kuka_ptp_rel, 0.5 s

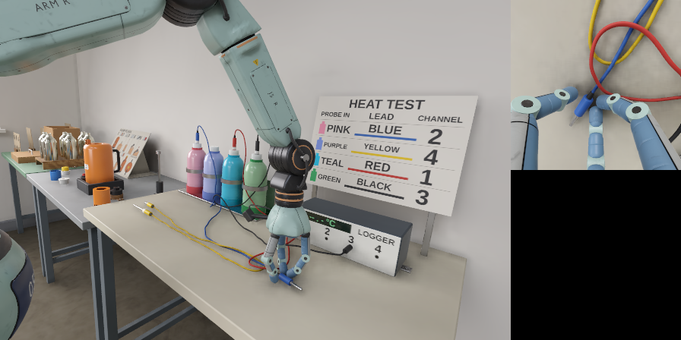R joints 16 50 91 -5 33 -13, 497 -169 16, -3 -8 -100, 100 4 -4, 19, tips 0 -34 147, 8 5 147, -8 5 146. Torso joints 282. Base. Camera 97 -516 345, 63 75 -20, 77 -64 6

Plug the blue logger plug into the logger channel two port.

GRIP(12.5)
SET_thumb({thumb_x 0.0, thumb_y 7.4, thumb_z 2.6})
SET_index({index_x -1.8, index_y -0.7, index_z 0.3})
SET_middle({middle_x 0.8, middle_y -1.0, middle_z 0.0})
